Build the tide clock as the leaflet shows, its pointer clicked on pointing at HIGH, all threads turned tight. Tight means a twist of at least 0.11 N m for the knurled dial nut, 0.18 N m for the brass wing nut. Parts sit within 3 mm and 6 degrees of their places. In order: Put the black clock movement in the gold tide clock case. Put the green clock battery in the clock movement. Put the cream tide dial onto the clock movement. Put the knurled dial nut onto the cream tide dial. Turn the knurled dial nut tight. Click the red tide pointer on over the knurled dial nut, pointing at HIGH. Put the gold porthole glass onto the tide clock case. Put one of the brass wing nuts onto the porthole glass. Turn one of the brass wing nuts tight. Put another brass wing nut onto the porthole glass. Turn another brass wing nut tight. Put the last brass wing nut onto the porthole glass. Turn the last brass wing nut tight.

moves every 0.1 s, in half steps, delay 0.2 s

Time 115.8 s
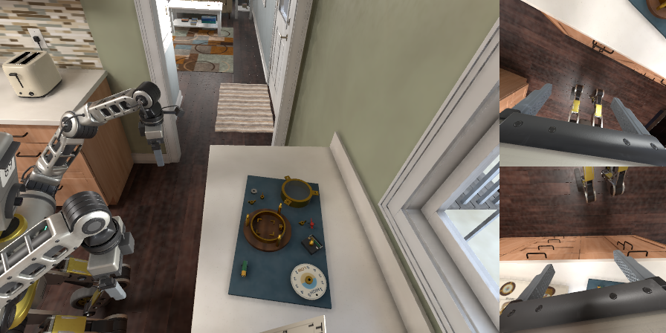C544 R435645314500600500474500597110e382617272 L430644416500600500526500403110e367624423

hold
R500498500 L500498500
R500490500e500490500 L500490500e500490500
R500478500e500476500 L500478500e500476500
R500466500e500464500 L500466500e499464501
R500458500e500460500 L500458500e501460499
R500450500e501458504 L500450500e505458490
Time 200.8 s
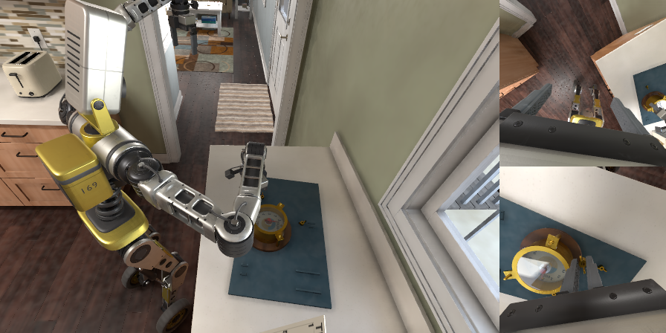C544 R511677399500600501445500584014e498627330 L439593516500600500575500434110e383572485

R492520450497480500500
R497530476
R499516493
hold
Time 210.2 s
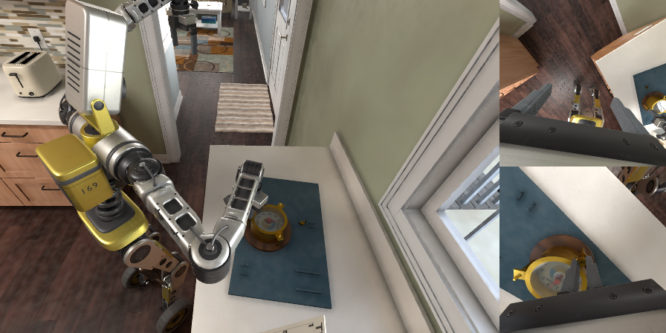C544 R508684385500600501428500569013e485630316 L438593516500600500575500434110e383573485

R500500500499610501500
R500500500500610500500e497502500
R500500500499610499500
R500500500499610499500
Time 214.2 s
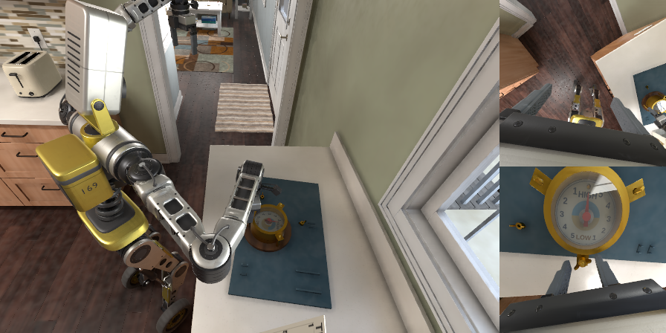C544 R508685384500600500529500404044e486630316 L438593516500600500575500434110e383573485

R500500500500398500500
R500500500500398500500
R500500500500398500500
R500500500500396500500
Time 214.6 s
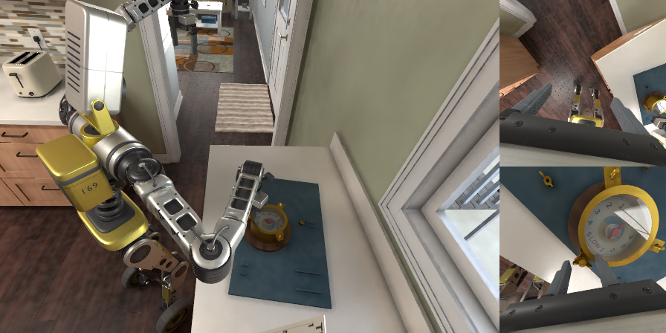C544 R508685384500600500587500450044e486630316 L439593516500600500575500434110e383573485

R500500500501396501500e497506500
R500500500501398501500 Le496496501
R500500500500398500500
R500500500500404500500e499502501
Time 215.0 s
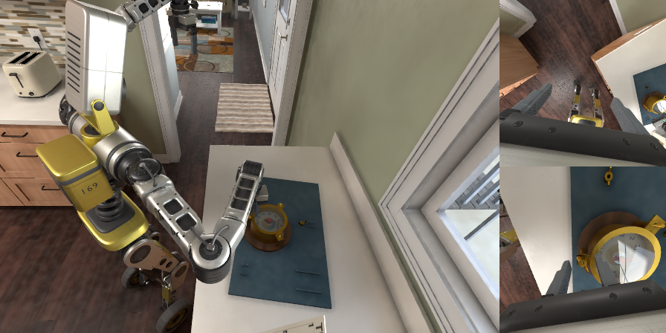C544 R508685384500600500597500524044e486630316 L438593516500600500575500434110e383573485

R500500500500440500500
R501500499500478500500
R500500500
R500500500500500500463
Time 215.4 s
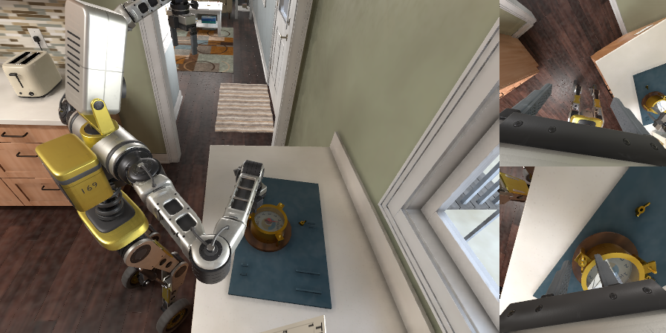C544 R508685384500600500570500571044e486630316 L439593516500600500575500434110e383572485

hold
hold
hold
hold
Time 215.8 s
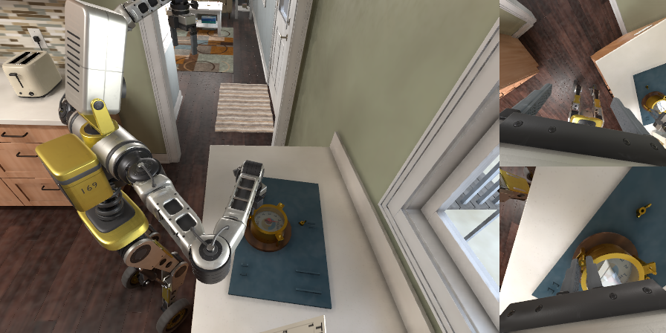C544 R508685384500600500570500572013e485630316 L439593516500600500575500434110e383572485

hold
R500500500500544500500
R500500500500588500500
R500500500500604500500
R500500500500604500500
R500500500500606500500e500502503
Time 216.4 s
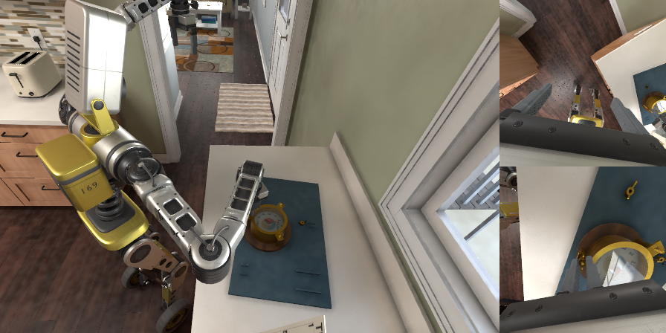C544 R508685384500600500593500538013e485630316 L439593516500600500575500434110e383572485

R501500501500606500500
R501500501500606500500
R501500501500606500500
R501500501500606500500e497506500
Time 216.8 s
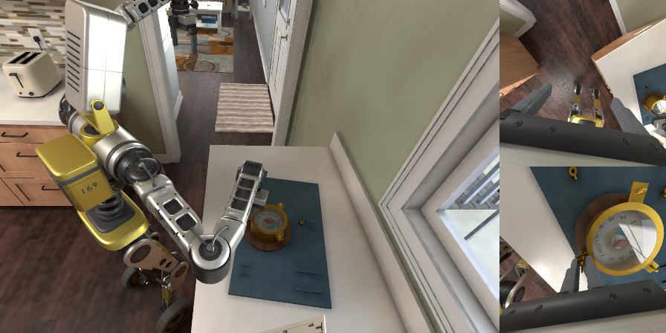C544 R508685384500600500593500462013e485630316 L438593516500600500575500434110e383572485

R501500501500606500500
R503500500499606499500
R503500500499606499500
R503500500499606499500
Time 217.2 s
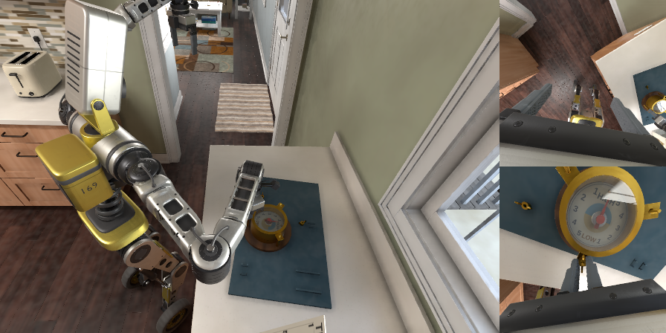C544 R508685384499600500539500408013e485631316 L438593516500600500575500434110e383573485

R503500500500606500500
R503500500500604500500e496506498
R501500499499606499500
R501500499499606499500
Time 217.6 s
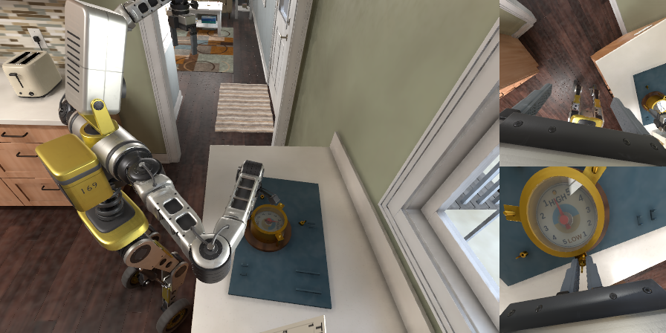C544 R508685385499600500463500407013e486630316 L438593516500600500575500434110e383573485

R501500499499606499500
R501500499500606500500
R501500499500598500500
R501500499500562500500
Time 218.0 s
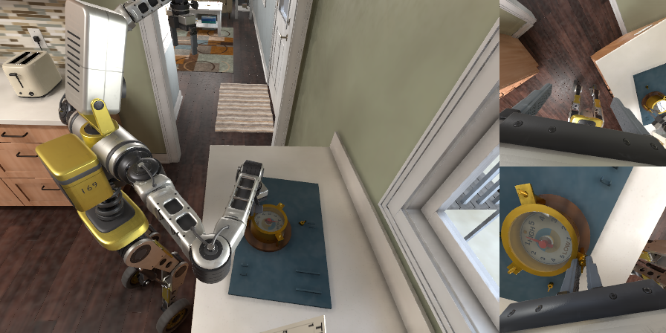C544 R508685385500600500408500460013e486630316 L439593516500600500575500434110e383572485

R501500499500522500531
R501500499500492500500
R500500497500472500500e497506500
R499500499500440500500
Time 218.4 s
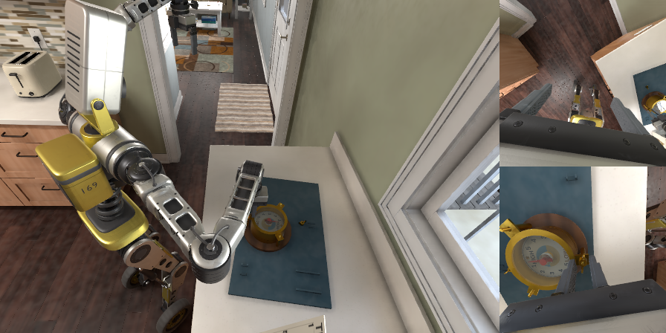C544 R508685385500600501400500495039e485630316 L439593516500600500575500434110e383572485

R499500501500410500500
R499500501500396500500
R500500500499394499500
R500500500499392499500e499504501
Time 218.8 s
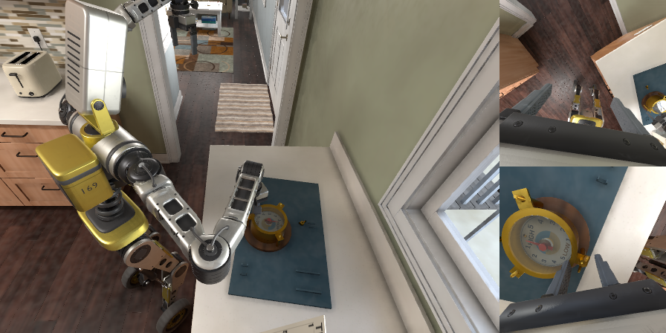C544 R508685384500600500415500448044e485630316 L438593516500600500575500434110e383573485

R500500500500392500500
R500500500500394500500
R500500500500394500500
R500500500500392500500
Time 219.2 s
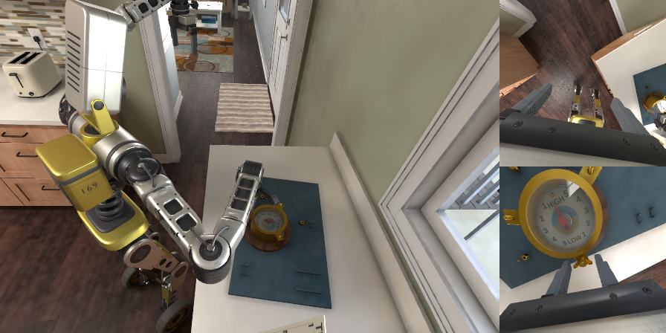C544 R508685384500600500477500403044e486630316 L439593516500600500575500434110e383573485

R500500500500392500500e497504500
R500500500500394500500
R500500500500394500500
R499500501500392500500
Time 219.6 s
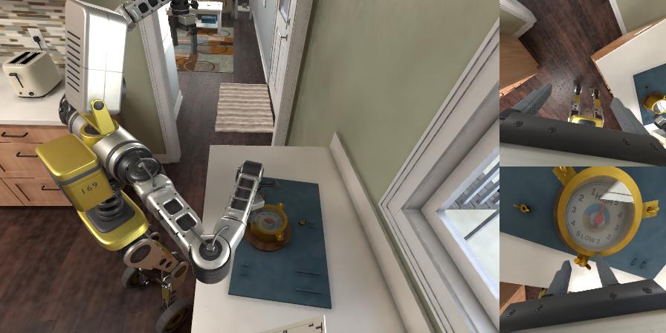C544 R508685384500600500553500415044e485630316 L439593516500600500575500434110e383572485

R499500501500392500500
R500500500500394500500e500502503
R501500499500394500500
R501500499500394500500
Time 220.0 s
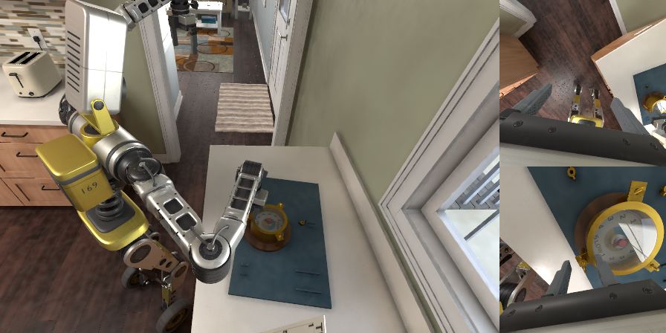C544 R508685385500600500598500479044e486630316 L439593516500600500575500434110e383572485

R500500500500392500500
R500500500500392500500e500502503
R500500500499394501500
R500500500500394500500
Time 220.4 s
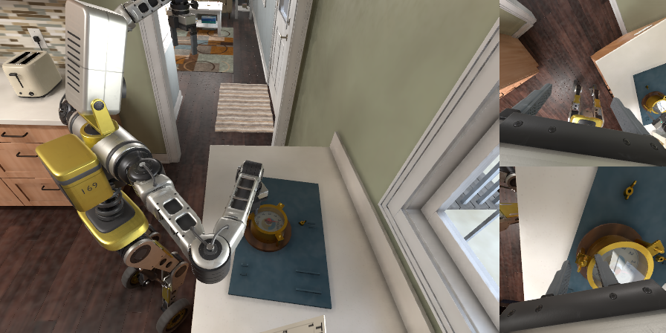C544 R508685384500600500584500554044e485630316 L438593516500600500575500434110e383573485

R500500500500392500500
R500500500500392500500e499504501
R500500500500394500500 Le496494501
R500500500500394500500e499502501
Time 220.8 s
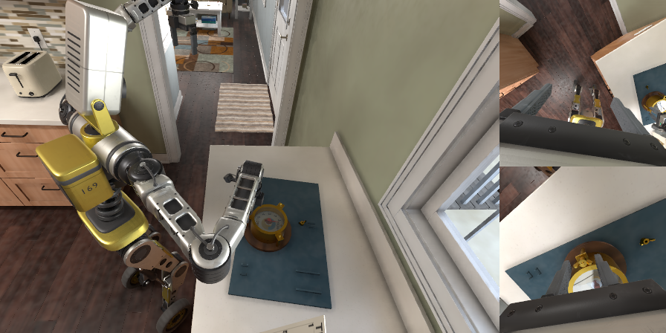C544 R508685384500600500520500598044e485630316 L438593516500600500575500434110e383573485

R500500500500394500500
R500500500500392500500
R500500500500400500500
R500500500500438500500
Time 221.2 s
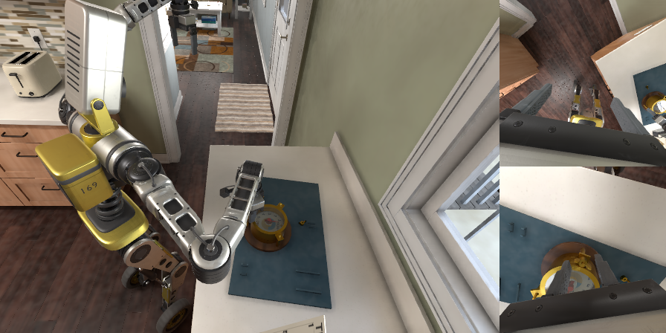C544 R508685384500600500445500584044e485630316 L439593516500600500575500434110e383572485

R500500500500476500500
hold
R500500500500500500463
hold
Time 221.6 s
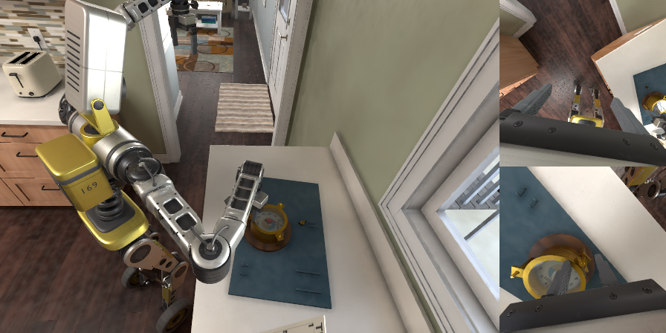C544 R508685384500600500418500557044e485630316 L439593516500600500575500434110e383572485

hold
hold
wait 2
R500500500500544500500
R500500500500586500500e500504503
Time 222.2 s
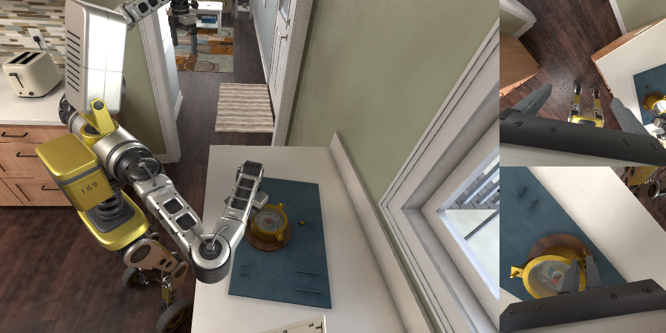C544 R508685384500600500418500557013e485630316 L439593516500600500575500434110e383572485

R500500500500604500500
R500500500500604500500
R500500500500606500500
R500500500500606500500e500502503
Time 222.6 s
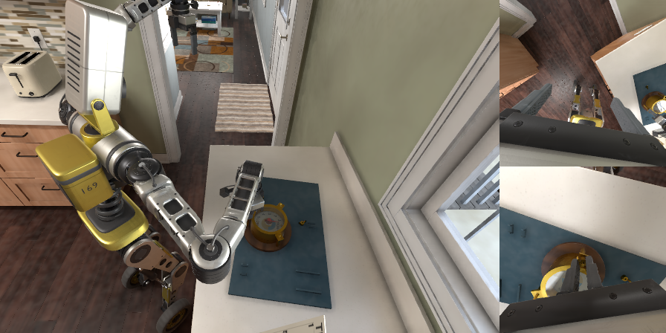C544 R508685384500600500464500593013e485630316 L439593516500600500575500434110e383573485

R500500500500604500500
R500500500500604500500
R500500500500606500500
R500500500500606500500e499502501
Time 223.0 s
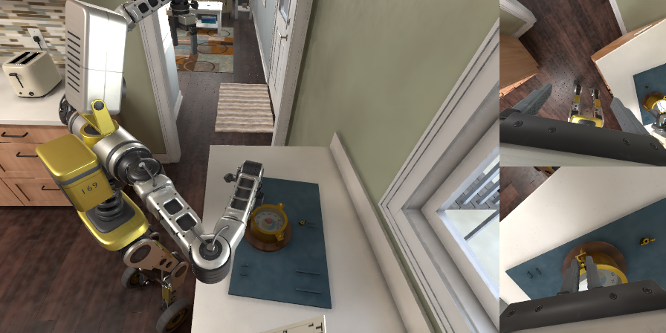C544 R508685384500600500539500592013e486630316 L439593516500600500575500434110e383573485

R500500500500604500500
R500500500500604500500
R500500500500606500500
R500500500500606500500e499504501
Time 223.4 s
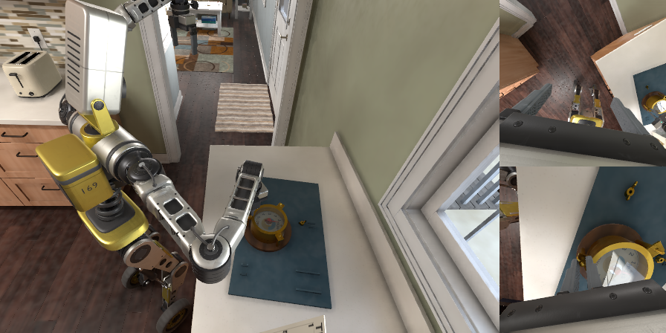C544 R508685384500600500592500538013e486630316 L439593516500600500575500434110e383573485

R500500500500606500500
R500500500500604500500
R500500500500604500500
R500500500500606500500
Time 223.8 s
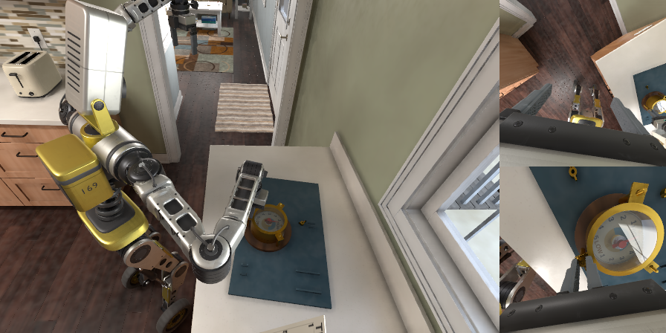C544 R508685384500600500592500462013e486630316 L439593516500600500575500434110e383573485

R500500500500606500500e499504501
R500500500500604500500
R500500500500604500500
R500500500500606500500
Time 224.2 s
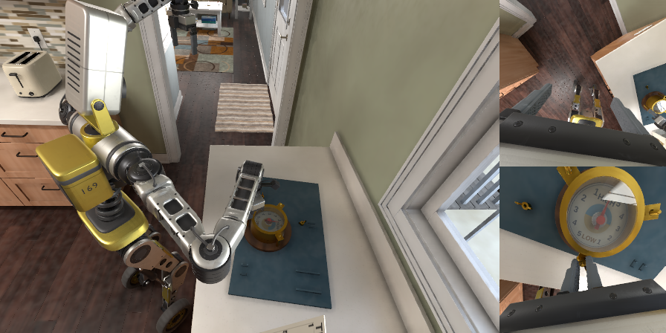C544 R508685384500600500540500408013e486630316 L439593516500600500575500434110e383573485

R500500500500606500500
R500500500500600500500e501506501 Le500498500
R500500500500566500500
hold
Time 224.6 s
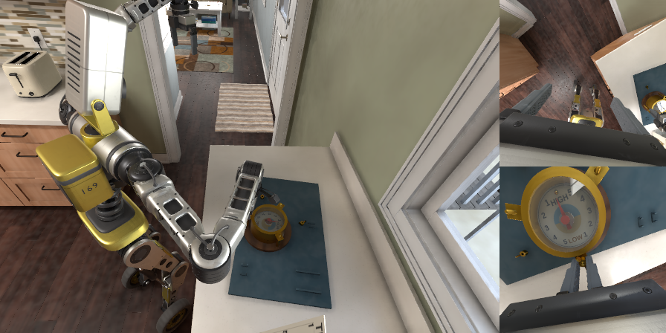C544 R508685384500600500466500406013e485630316 L439593516500600500575500434110e383573485

hold
hold
hold
R500500500500504500530
hold
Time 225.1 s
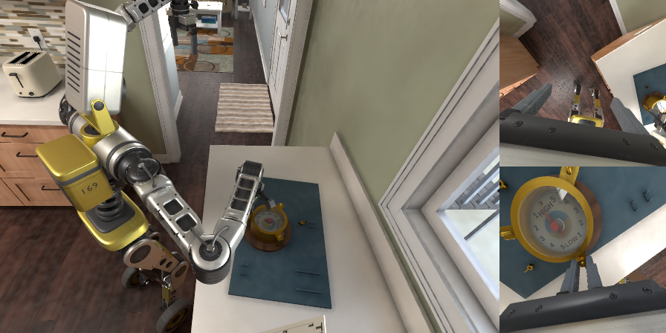C544 R508685384500600500449500414014e485631316 L439593516500600500575500434110e383573485

hold
hold
hold
hold
R500480500500498500500
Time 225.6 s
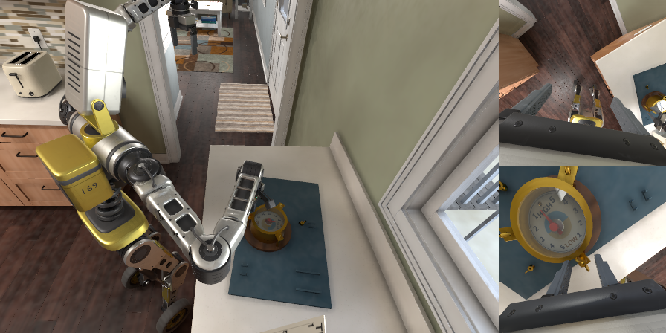C544 R508685384500600500448500415044e485631316 L439593516500600500575500434110e383573485

R503460506500490500486
R510450523500460500500
R519454545499426501500
R525472564499406501500
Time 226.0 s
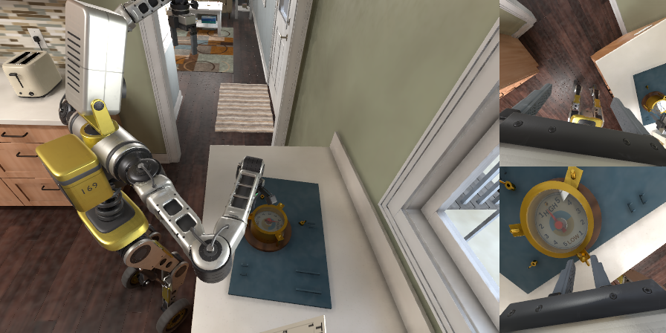C544 R509679385500600500453500412030e486630316 L438593516500600500575500434110e383573485

R529492574500398500500
R530508575501396499500e545484567
R531518572501396499500e539484567
R529524571500396500500e536486567
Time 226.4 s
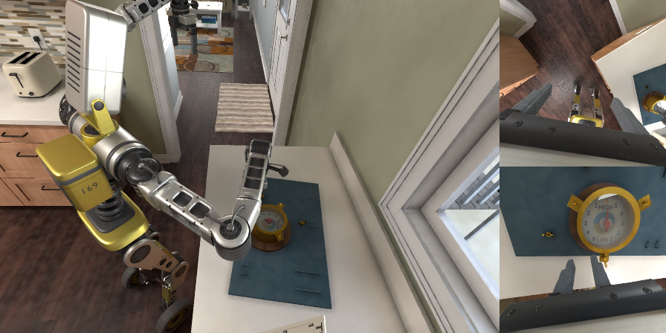C544 R514675399500600500521500402030e496628328 L439593516500600500575500434110e383573485

R528532569500396500500e532494568
R525544564501396499500e525500561
R523554552501400499500e519506550
R515564535501426499500
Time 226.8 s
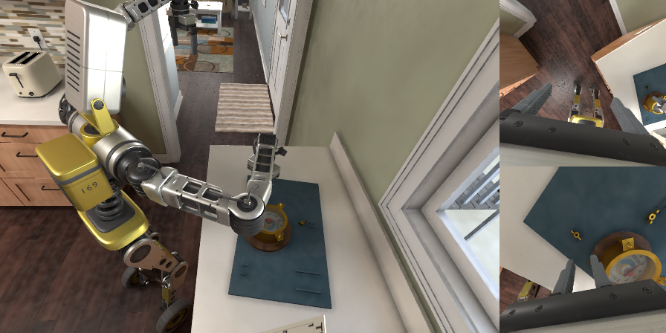C544 R520681414500600499583500445030e505625342 L439593516500600500575500434110e383572485

R508570517500458500500
R503548506503482500500
R501520501
R501504499
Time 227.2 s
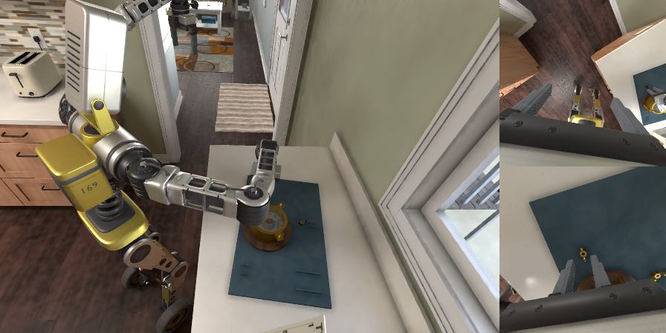C544 R523694421500600499599500488030e508627351 L439593516500600500575500434110e383572485

hold
hold
hold
R500518500
R500534500499498499500
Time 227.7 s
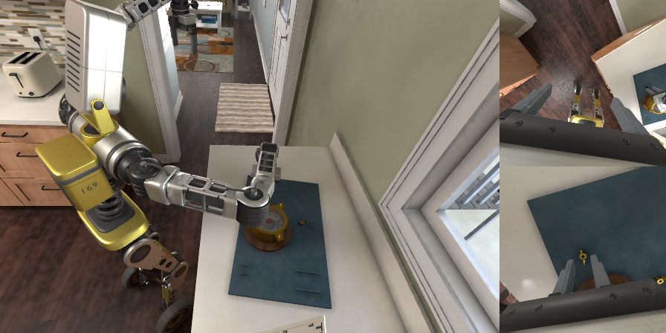C544 R523695421500600501599500489030e508628351 L439593516500600500575500434110e383572485

R501536499
R501526499500500500500
R500516500
R500508500
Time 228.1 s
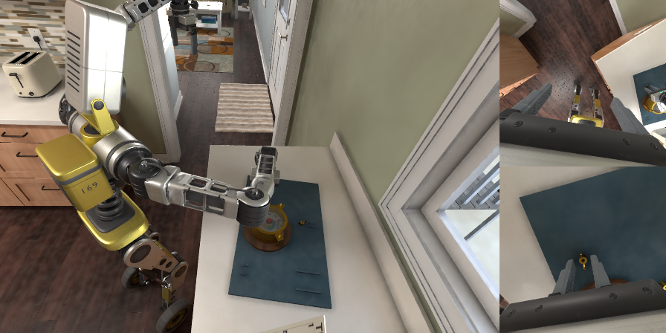C544 R524701421500600500599500490030e508629352 L439593516500600500575500434110e383572485

hold
R500502500
R500500500500500500477
R500500500
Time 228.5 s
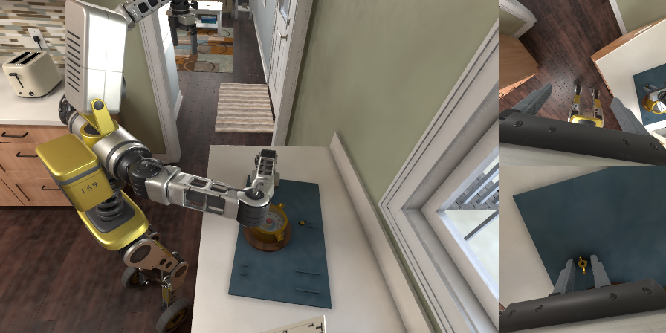C544 R524703421500600500599500489030e508630352 L439593516500600500575500434110e383572485

hold
hold
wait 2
R500486500
R501470499500494500500
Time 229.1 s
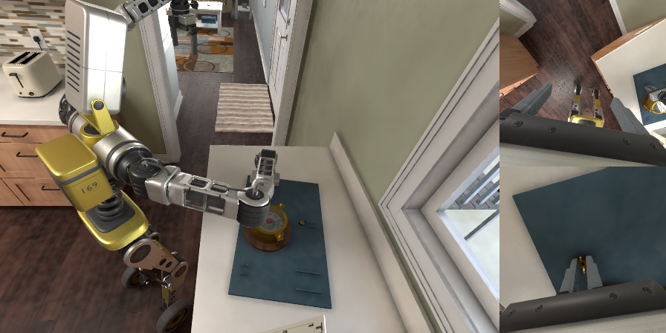C544 R524703421500600500599500489014e508630352 L439593516500600500575500434110e383572485

R503452494500466500500
R508440490500434500500
R511440482499414501500
R515444478499404501500e492482480
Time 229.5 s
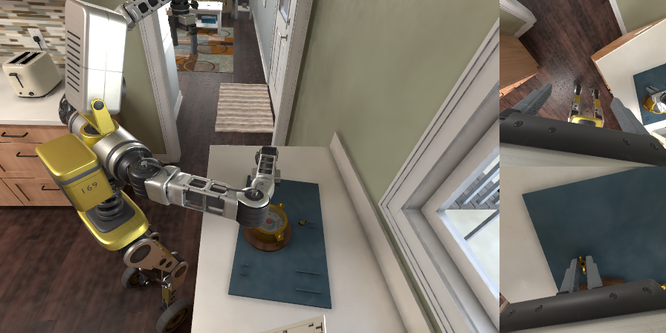C544 R524697420500600500600500500014e508629351 L439593516500600500575500434110e383572485

R518450473500400500500e491484476
R521454467500398500500e490488474
R524458464500398500500
R526460463499398501500
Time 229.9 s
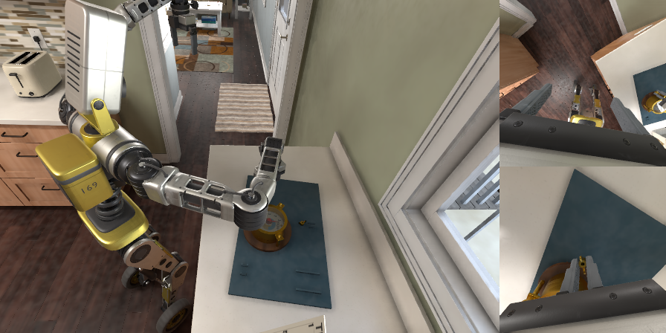C544 R527685416500600500578500563014e506626346 L439593516500600500575500434110e383572485

R526462463499398501500
R526462463500398500500
R526464460500398500500
R527472459500404500500
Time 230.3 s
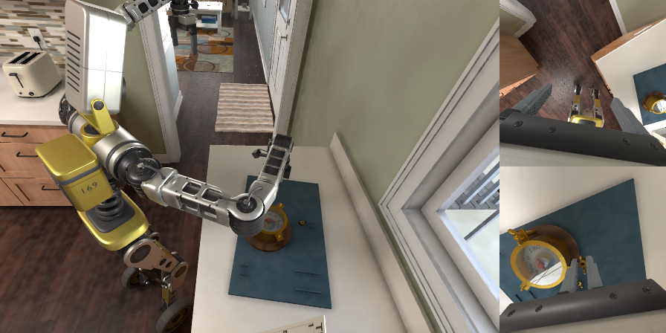C544 R532676408499600500514500599014e504625341 L439593516500600500575500434110e383572485

R523502466500432500500
R515532475499462499500
R508532488499482499500
R503516497
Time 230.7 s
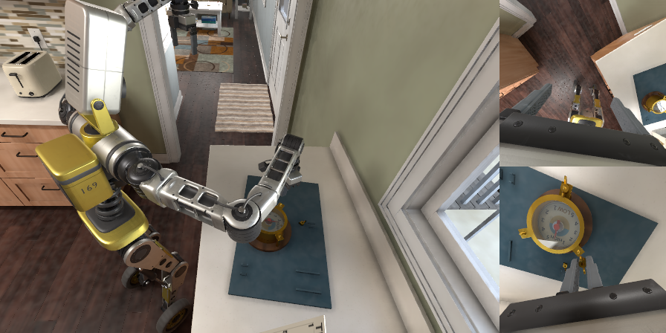C544 R538671399499600500451499587014e502625337 L438593516500600500575500434110e383572485

hold
R500502500
hold
hold
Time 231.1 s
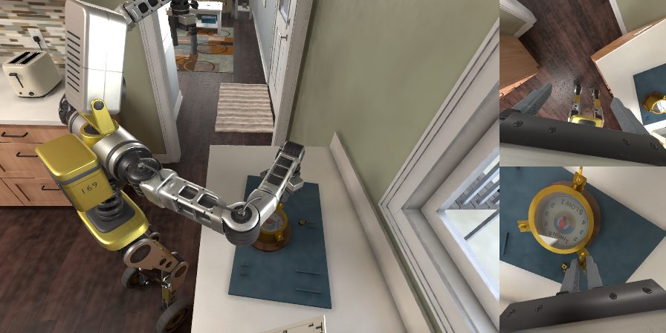C544 R539676398500600500445500583014e502626336 L439593516500600500575500434110e383572485

hold
R500512500
R500524500
R500526500
R500524500
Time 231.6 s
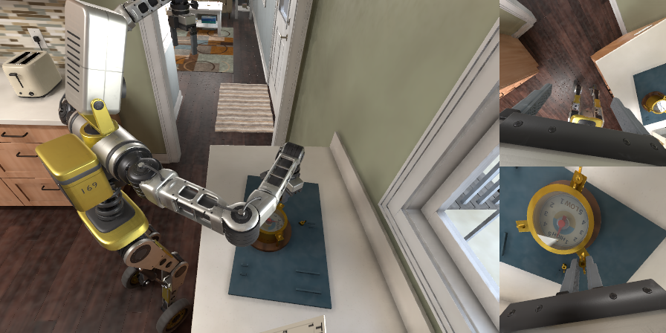C544 R539678398500600500445500583014e502626336 L438593516500600500575500434110e383572485

R500520500
R500518500
R500516500
R500516500
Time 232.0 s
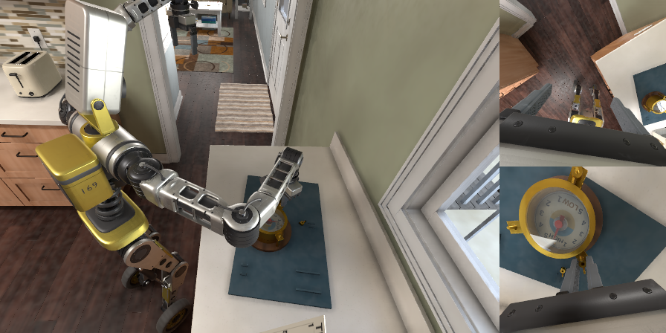C544 R539682398500600500445500583014e502627336 L439593516500600500575500434110e383572485

hold
hold
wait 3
R500502500500544500500
R500502500500588500500
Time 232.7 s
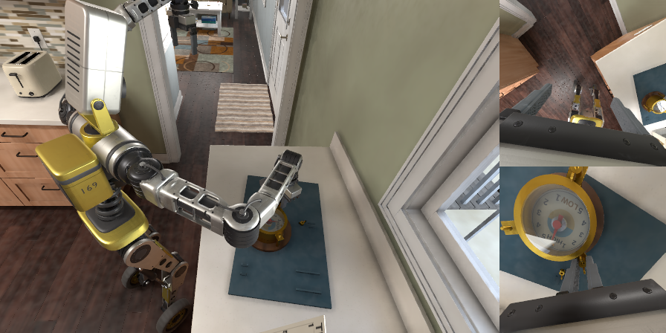C544 R539685398500600500445500583014e502627336 L439593516500600500575500434110e383572485

R500502500500604500500e499496501
R500502500500604500500
R500502500500606500500
R500502500500606500500
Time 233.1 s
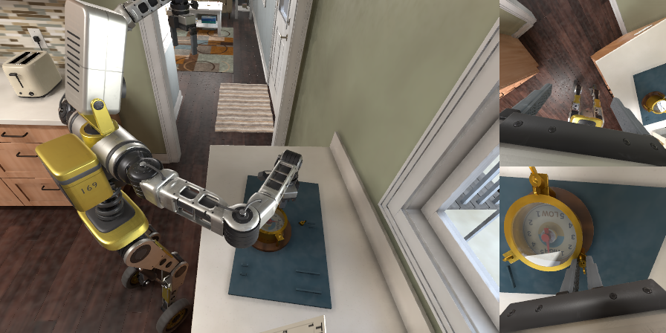C544 R539685398500600500492500600014e502627336 L438593516500600500575500434110e383572485

R500502500500606500500
R500502500500606500500
R500502500500606500500
R500502500500606500500
